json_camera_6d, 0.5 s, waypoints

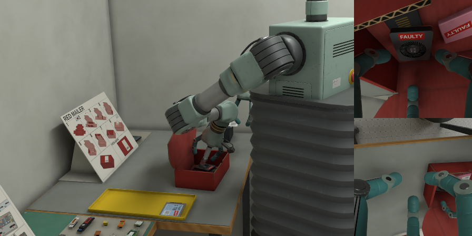R 281 16 1946, -11 99 10, -72 -1 -70, 38, tips 0 -27 146, 23 13 147, -23 14 146. L 104 159 1878, -32 78 54, -20 50 -84, 70, tips 0 43 146, 37 -22 146, -37 -22 146. Base. Camera 1520, -5 -96 -28
{"right": {"position": [0.281, 0.016, 1.946], "rotation": [0.687, 0.152, -0.711, -0.718, -0.012, -0.696], "gripper": 0.038, "thumb": [0.000, -0.027, 0.146], "index": [0.023, 0.013, 0.147], "middle": [-0.023, 0.014, 0.146]}, "left": {"position": [0.104, 0.159, 1.878], "rotation": [0.927, 0.374, 0.007, -0.197, 0.503, -0.842], "gripper": 0.070, "thumb": [0.000, 0.043, 0.146], "index": [0.037, -0.022, 0.146], "middle": [-0.037, -0.022, 0.146]}, "base": [0.000, 0.000, 0.000]}

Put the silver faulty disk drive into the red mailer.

{"right": {"position": [0.281, 0.016, 1.946], "rotation": [0.687, 0.152, -0.711, -0.718, -0.013, -0.696], "gripper": 0.038, "thumb": [0.000, -0.027, 0.146], "index": [0.023, 0.013, 0.147], "middle": [-0.023, 0.014, 0.146]}, "left": {"position": [0.079, 0.113, 1.801], "rotation": [0.933, 0.358, -0.018, -0.190, 0.450, -0.873], "gripper": 0.070, "thumb": [0.000, 0.043, 0.146], "index": [0.037, -0.021, 0.146], "middle": [-0.037, -0.022, 0.146]}, "base": [0.000, 0.000, 0.000]}
